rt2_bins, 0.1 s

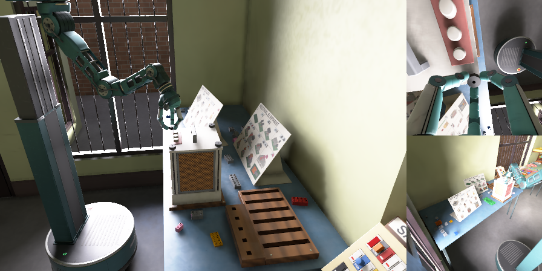R 578 -190 1059, 0 0 -100, -85 52 0, 25, tips 0 -21 153, 18 10 153, -18 11 152. Base. Camera 740 -1306 1565, -2 90 -44, 100 2 -1

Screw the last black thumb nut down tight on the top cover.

0 128 128 128 128 128 95 241 128 130 127 125 126 127 131 126 127 128 128 128
